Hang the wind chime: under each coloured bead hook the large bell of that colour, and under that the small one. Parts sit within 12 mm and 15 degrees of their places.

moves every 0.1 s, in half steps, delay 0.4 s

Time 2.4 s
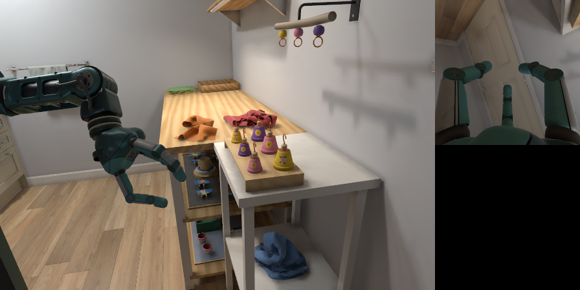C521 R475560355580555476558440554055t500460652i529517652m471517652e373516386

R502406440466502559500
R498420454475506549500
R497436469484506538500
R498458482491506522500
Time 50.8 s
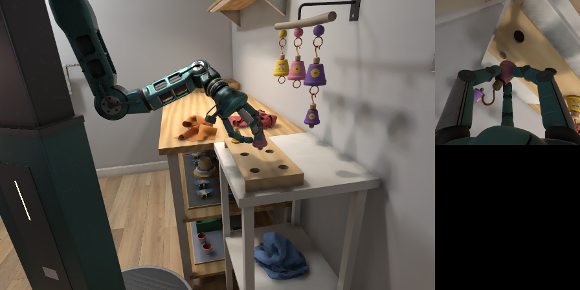C521 R524566429558581489479528594027t500477653i515509650m479512653e424538437

R554476579502498489500i498499499m508495496
R552474568502498489500t500506497m508495496
R549470555502498489500m508494496
R542468534502500489500t500507497
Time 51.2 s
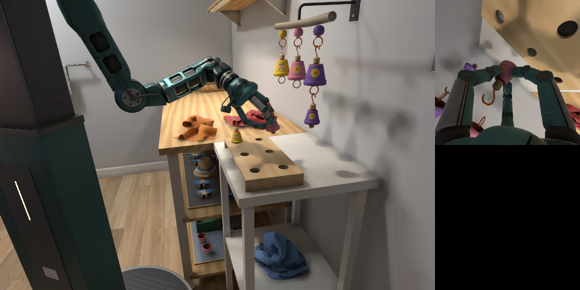C521 R535561447565575491482528594027t500477653i515509651m480512653e435535444

R533468514503500490500
R520478503
R509490501
hold
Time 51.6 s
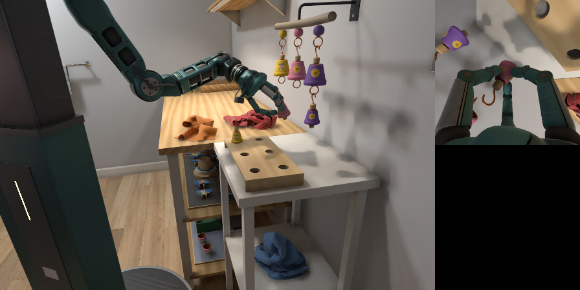C521 R547555462572569492483528594026t500477652i515508650m480512652e445529453

R500498500
hold
hold
R515498501499500503500
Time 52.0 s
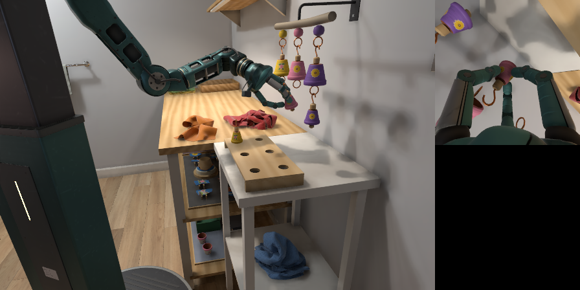C521 R552550464574566493484528595026t500477652i515508650m480512652e449527455

R530496502500500506500m508494497
R536496500501502508500m508494497
R530496496498502507500m508494497
R518498491498500505500i499500500m508494497
R508500487497500503500m508494496
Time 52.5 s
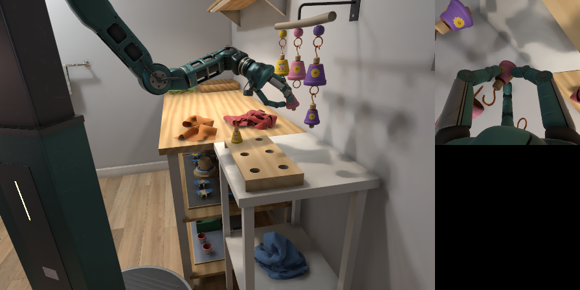C521 R554549464574567493484528595026t500477652i515508650m480512652e450526455

R501504485496502506500m508494496
R498508488493500511500m508494496
R495510493496500518500m508494496
R494508496498500524500m508494496
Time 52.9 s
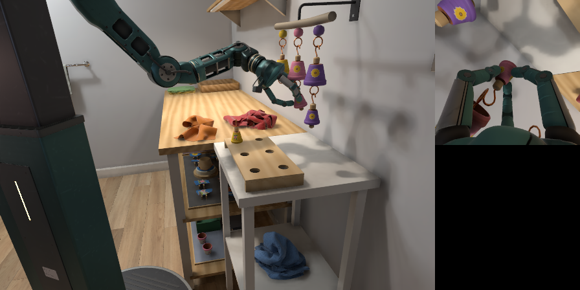C521 R560549463570571492483528595026t500477652i514508650m480512653e457521457

R492508496498500524500m508494496
R490506497497500522500m508494496
Rm508494496
R497500499499500504500m508494496
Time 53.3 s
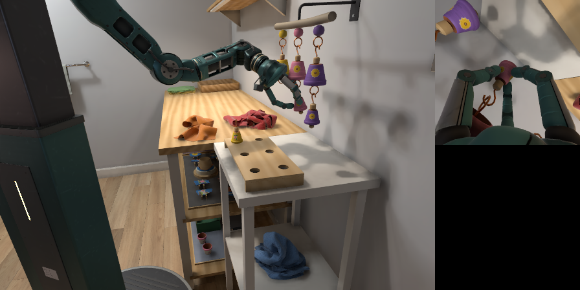C521 R559551461562577489480529594026t500477652i514508650m480512653e459519456

Rm508493496
Rm508493496
Rt500505498m506495497
Rt500502499m502498499
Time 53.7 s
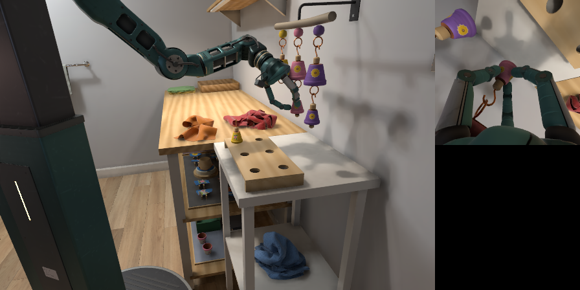C521 R557553460552584488477528593026t500477652i514508650m480512653e463516457

Rt500499500i501500500m499500500
Rt500499500i502501500m499501500
Rt500498500m499501500
Rt500498500i503502500m498501500
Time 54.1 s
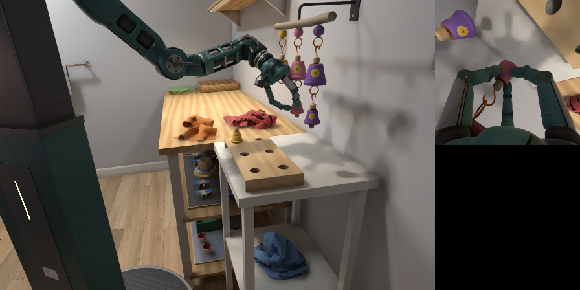C521 R557553460552585488477528593026t500477652i514508650m480512653e463516457

Rt500495500i507504501m496503500
Rt500495500i509505502m495503500
Ri508505502
Rt500498500
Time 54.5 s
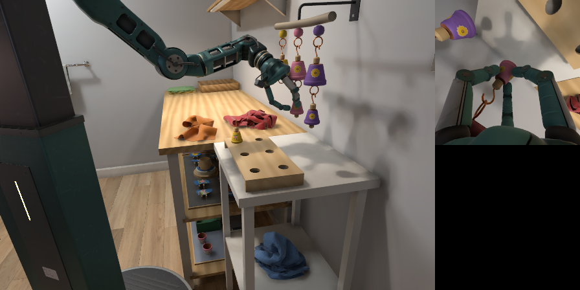C521 R557553460552585488477528593030t500474652i516509650m478513653e463516457

Ri503502501
Ri502501500
hold
hold
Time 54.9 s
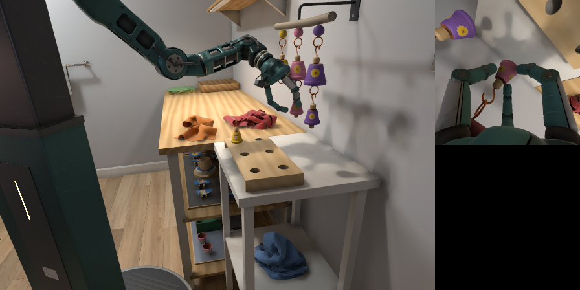C521 R557553460552585488477528593043t500469653i524514652m473515653e463516457

R482500504
R463500509
R448500514
R438500516
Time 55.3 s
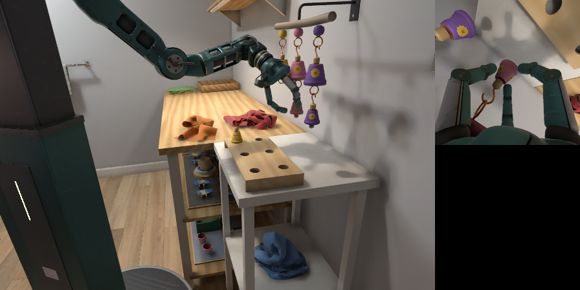C521 R557553460552585488477528593046t500469653i527515652m473516653e463516457

R423504521
R409510530500502500500
R400514536
R396518537502500499500
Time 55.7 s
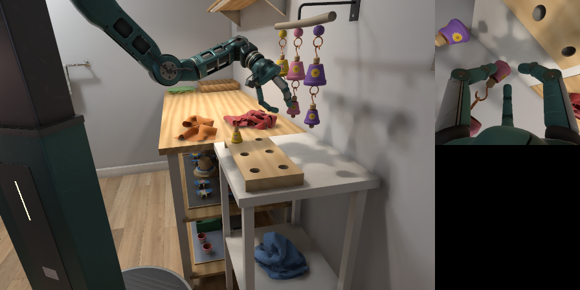C521 R549553462552585488477528593046t500469653i527515652m473516653e458520457

R396518537
R397520539500502500500
R399524538499502498500
R408530535
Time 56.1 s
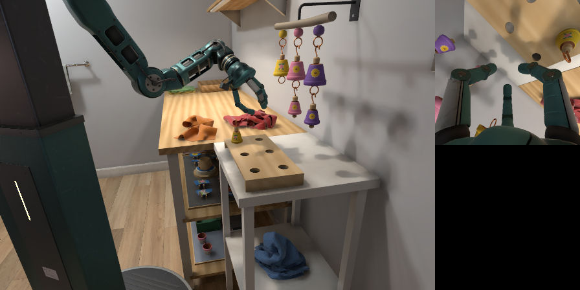C521 R529555469552584488477528593046t500469653i527515652m473516653e444528457

R442538523
R479544512
R499536503
R504518501
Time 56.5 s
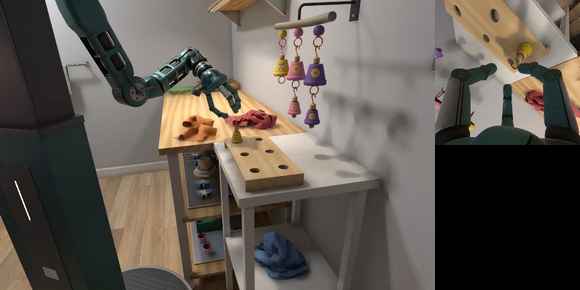C521 R506560477554584488478528594046t500469653i527515652m473516653e430534455

R504506501
R501500502502500499500
hold
R500500500
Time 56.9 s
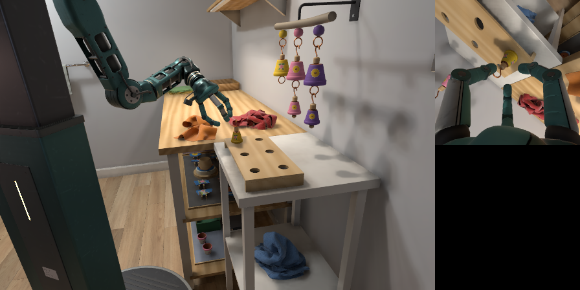C521 R502567479553584488478528594046t500469653i527515652m473516653e425536453

R502504499
R510518499
R520532497498500501500
R524544496
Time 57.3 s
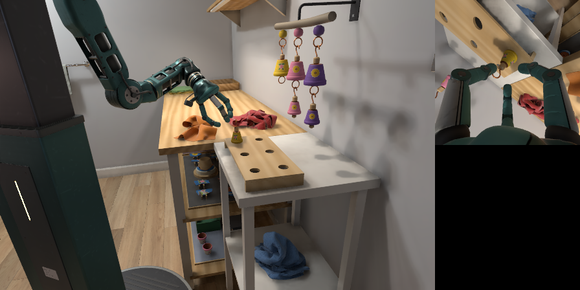C521 R502567479554584488479527594046t500469653i527515652m473516653e425536453

R524552496t500502500i498499500m502499499
R522548496t500503499i497498499m505497498
R516536497t500502500i499499500m502499500
R508520497t500503499i497499499m503498499
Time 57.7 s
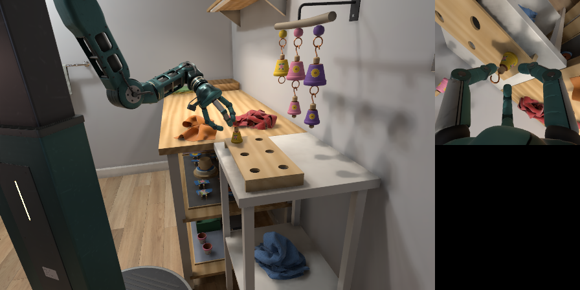C521 R505572479553584488479528594046t500469653i527515652m473516653e426535453

R502506499t500505498i494496498m506497498
Rt500500501i500500501m499500500
Rt500500501i500500501m500500501
Rt500505501i497498501m504498501
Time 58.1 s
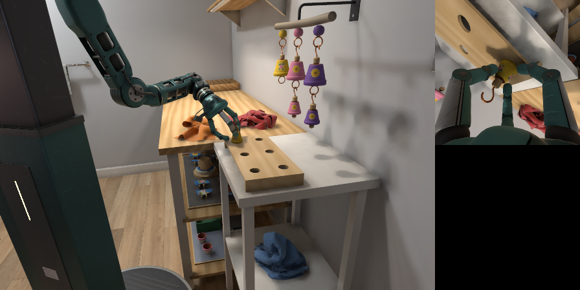C521 R509582478553584487479528594041t500471652i525514652m476514652e428535454

Rt500512500i491495500m509495501
Rt500512500i490494500m510494500
Rt500502499i498499500m502499499
Rt500505496i497498497m507496495
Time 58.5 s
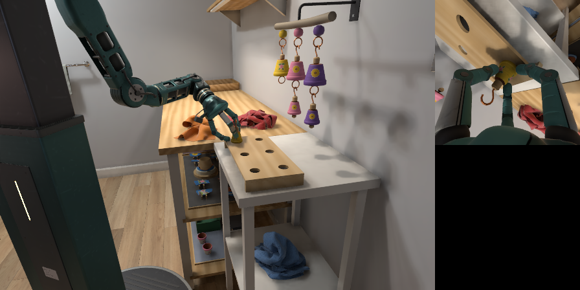C521 R509582478553584488478528594037t500473652i523513652m477513652e429535454

Rt500507495i494497495m510494494
Rm509495495
Ri495497497
Rm508495496
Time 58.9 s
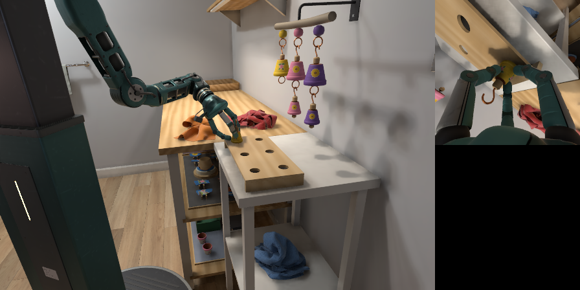C521 R509582478553584488479528594030t500476654i518511653m479512654e429535454

hold
Rt500504499i499499500m506496498
R500492500m506496498
R500480500t500505498
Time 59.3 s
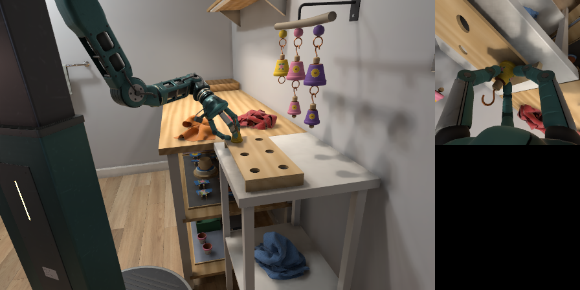C521 R509582478553584488478528594028t500477652i518510651m480512652e429535454

R500466500i499499500
R503452501
R516438509501500496500
R535432520501500491500
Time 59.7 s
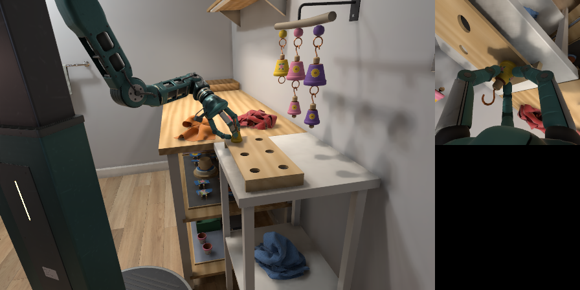C521 R509581478553584488478528594027t500476653i516509651m480512652e429535454

R559440530502500487500
R582450539502498482500
R591456540501498480500
R588458539504498482500i499499499m507495497
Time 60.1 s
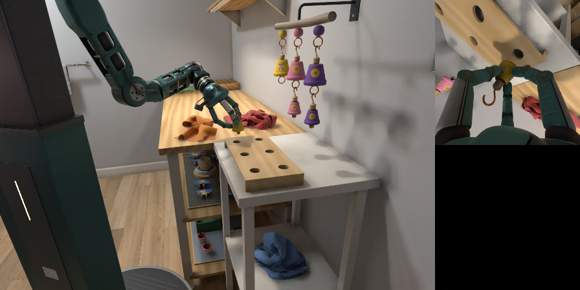C521 R511569479555583488479528594027t500477652i516509651m479512653e430534455

R581460531504500482500t500506498i498499499m508495496
R574464522503500484500i497499499m509495496
R563472516502498487500
R553478511502498489500
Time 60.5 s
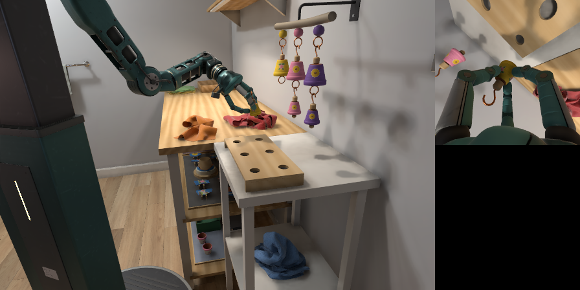C521 R529558488565575490482529594027t500477652i516509651m479512653e439528463

R534486505
R516492503501500496500
R504498501501500497500
hold
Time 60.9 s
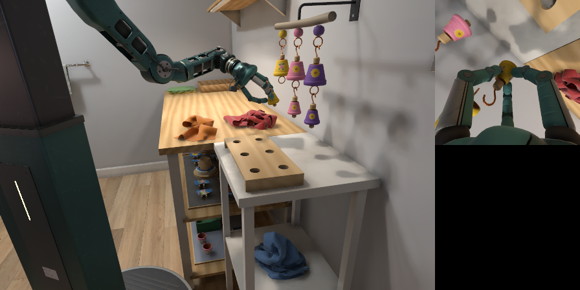C521 R545551492573568491484529594026t500477653i514508650m480512652e449520470

hold
R515496499500500506500
R530494500500500511500
R535494498500500511500
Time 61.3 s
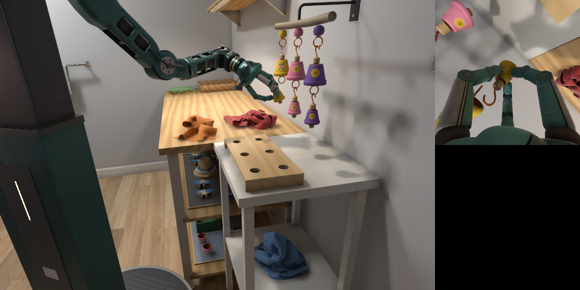C521 R548550493575566492485528595026t500477653i514508650m480512652e452517471

R528496496500500511500t500507497i499500499m508494496
R516498490498500507500m508494496
R505500485495500504500m508494497
R499506485494500506500i499500500m507494497
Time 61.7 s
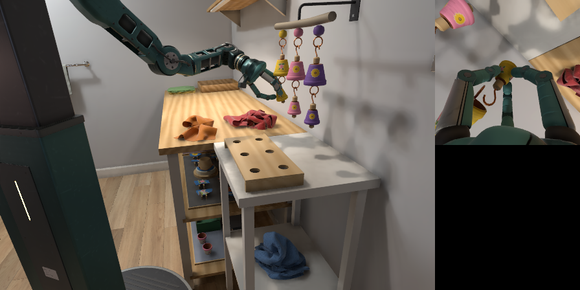C521 R552549493571570492483528595026t500477653i514508650m480512652e456514472

R500506489496500512500m507494496
R497508492498500518500m508494496
R494508494498500524500m508494496
R492508496498500524500m507494497
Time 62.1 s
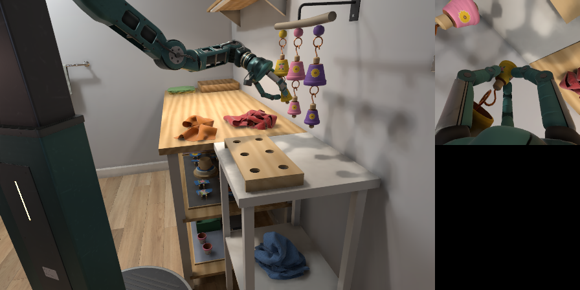C521 R555549490568573490482529594026t500477652i514508650m480512652e460510473

R491506499499500522500m507494496
R494504500498500513500m507494496
R497500499i500501500m508494496
Rm508493497
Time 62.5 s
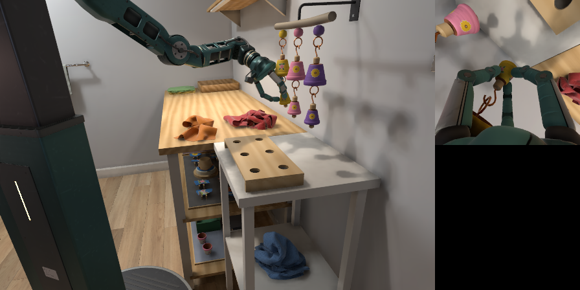C521 R554551488556582489478528593026t500477652i514508650m480512652e463507473

Rm508493497
Rt500505498m506495497
Rt500502500m502498499
Rt500499500m500500499
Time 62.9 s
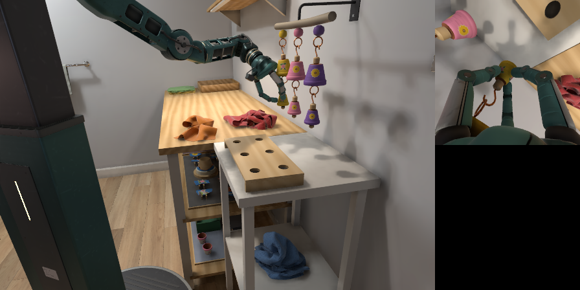C521 R553552488550586488476527593026t500477652i514508650m480512652e466503474

Rt500499500i501501500m499501500
Rt500498499i502501500m498501499
Rt500498499i503502500
Rt500495500i507504501m495503500
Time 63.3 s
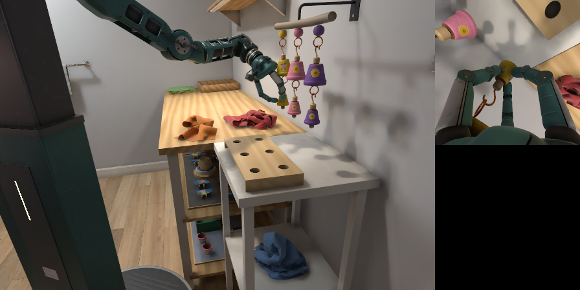C521 R553552488550586488476527593027t500476653i515508650m479512653e466503474

Rt500495500i509505501
Ri508505502
Rt500498500
Ri503502501
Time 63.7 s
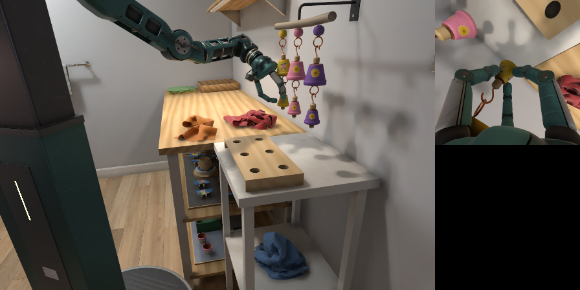C521 R553552488550586488476527593031t500474652i516509650m478513652e466503474

hold
hold
hold
R482500504
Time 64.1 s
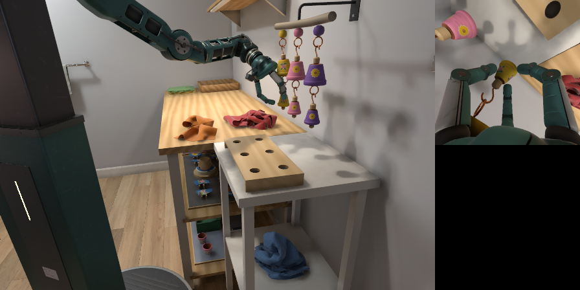C521 R553552488550586488476527593044t500469652i525515652m473515652e466503474

R463500509
R450500514
R440500515t500497500i503502500m497502500
R424500519t500491500i508505500m492504500
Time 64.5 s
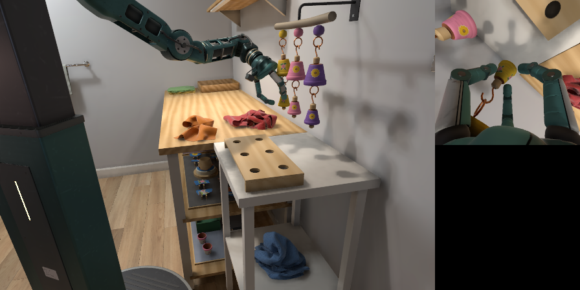C521 R553552488550586488476527593045t500469652i526515652m473515652e466503474

R413500523t500486500i512507500m488507500
R406500523t500483500i515509500m485508500
R408502522
R424502519
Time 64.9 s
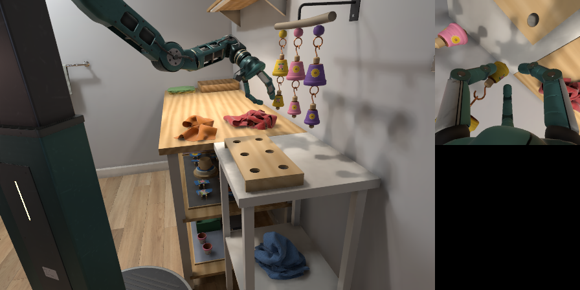C521 R541552491550586488476527593048t500468652i528516652m472516652e458512473

R441500515t500498500
R465500508
R484500503
R494500502
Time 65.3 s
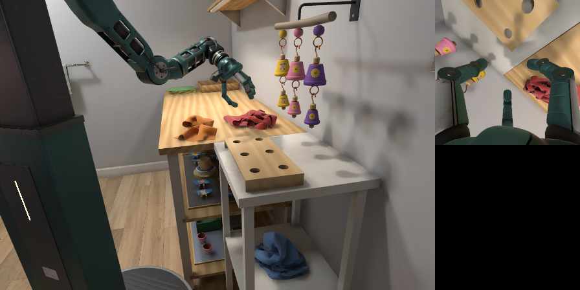C521 R521552496550586488476527593082t500450652i543525652m458525652e445521472

hold
hold
hold
hold
